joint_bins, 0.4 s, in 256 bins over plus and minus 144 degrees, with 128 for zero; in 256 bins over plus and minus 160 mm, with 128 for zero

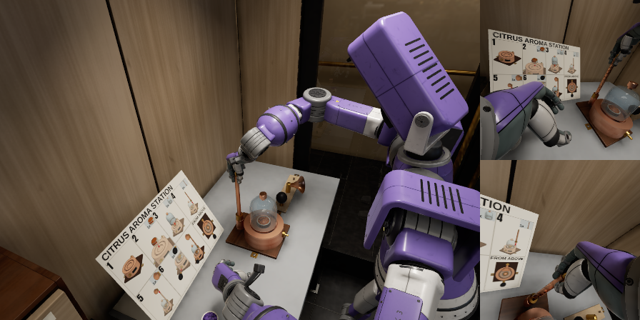R joints 106 20 -97 93 60 -95 107, 526 -53 1115, 1 0 -100, 83 -56 0, 5, tips 11 36 123, 24 53 124, 7 59 126, -10 43 56. L joints 16 74 -27 112 102 -29 17, 397 218 1013, -7 -71 -70, -100 10 0, 44, tips 15 -17 124, 24 -76 125, 6 -76 125, -10 -40 66. Torso joints 531. Base. Camera 139 681 1749, 37 -74 -55, -91 -41 -5

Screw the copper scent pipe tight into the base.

129 120 125 116 137 120 144 0 128 131 126 128 127 127 128 126 127 128 128 128 128 128 128 128 128 128 128 118 128 128 128 128 128 128 128 128 128 128 128 128 128 128 128 128
